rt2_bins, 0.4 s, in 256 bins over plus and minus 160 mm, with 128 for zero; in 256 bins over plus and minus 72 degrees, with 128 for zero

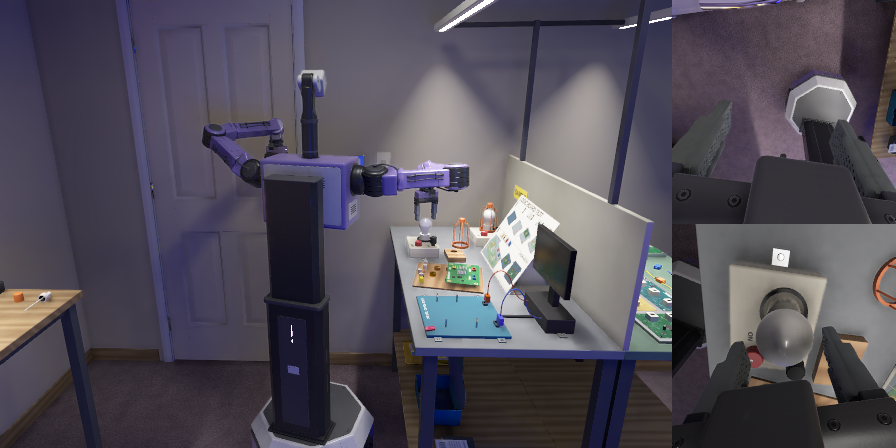R 464 -375 155, 1 0 -100, 58 -82 0, 69. L 470 350 324, 0 0 -100, 0 -100 0, 94. Base. Camera -1538 -665 731, 90 32 -29, 33 -94 -1

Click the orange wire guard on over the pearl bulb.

0 152 92 148 128 128 133 67 129 128 128 128 128 128 0 128 128 128
